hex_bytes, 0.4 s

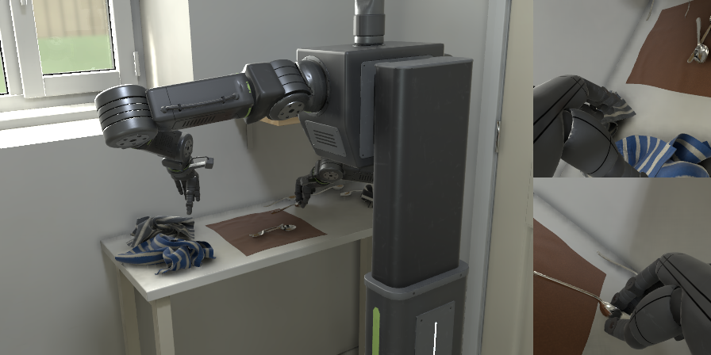R 87 569 1628, -16 97 18, -43 -23 87, 0, tips 13 31 104, 19 43 105, 6 44 105, -9 35 47, -18 35 43. L -201 469 1359, 0 100 0, -5 0 -100, 81, tips 13 10 103, 18 -89 104, 3 -90 105, -11 -90 102, -24 -88 86. Base. Camera 1420, -1 29 96, 100 3 0

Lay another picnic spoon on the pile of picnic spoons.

A936A98047B586D7F5FFF8008008008008008008008008008008008008008008007FD803801800800800000800800800800800800800800800800800800800800800800800800
